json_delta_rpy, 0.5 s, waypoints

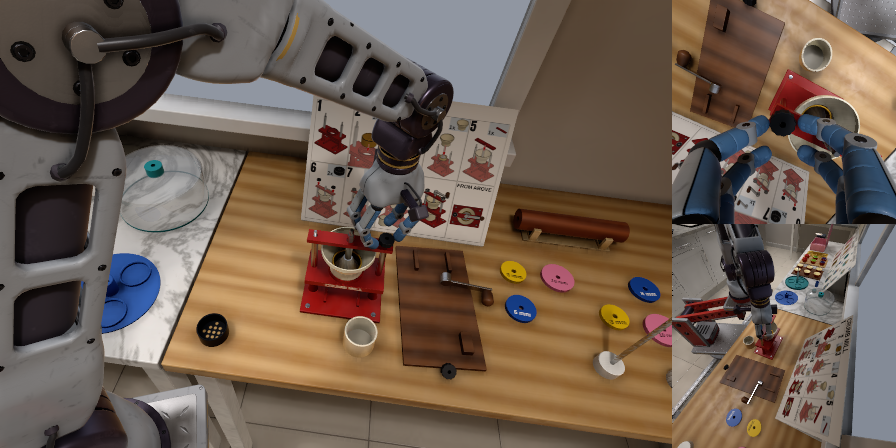R 535 -450 191, 0 -1 -100, -14 99 -1, 28, tips 18 -22 146, 18 22 146, -18 22 146, -18 -22 146. Base. Camera 126 -239 708, 63 -20 -75, -23 -97 7

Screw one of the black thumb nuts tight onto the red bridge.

{"arm": {"position": {"x": -4.7, "y": -13.7, "z": -0.6}, "rotation": {"roll": 0.0, "pitch": 0.0, "yaw": -47.4}, "grip": 0.06, "thumb": {"thumb_x": -0.1, "thumb_y": 15.5, "thumb_z": -5.1}, "index": {"index_x": 0.0, "index_y": -21.1, "index_z": -8.2}, "middle": {"middle_x": 0.0, "middle_y": -20.6, "middle_z": -8.0}, "ring": {"ring_x": 0.0, "ring_y": 21.4, "ring_z": -8.5}}, "base": {"forward": -0.1, "left": -0.2, "turn_left": 0.0}}
